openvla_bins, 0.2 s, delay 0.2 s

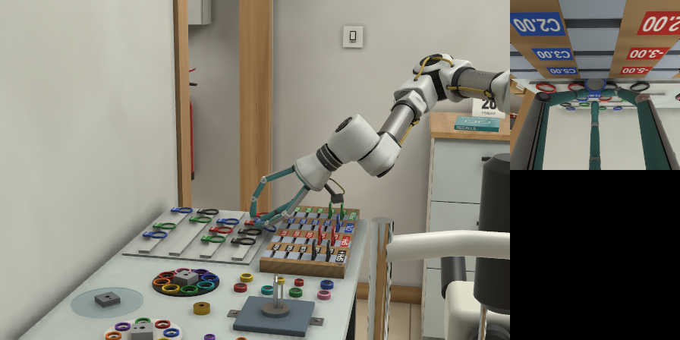R 7 110 1656, -71 63 32, -52 -17 -83, 21, tips 0 -19 200, 16 10 200, -11 6 198. Base. Camera 542, 0 -97 -24

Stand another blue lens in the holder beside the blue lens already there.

133 122 126 125 131 114 8 128 128 128 128 128 128 128 128 128 128 128 128
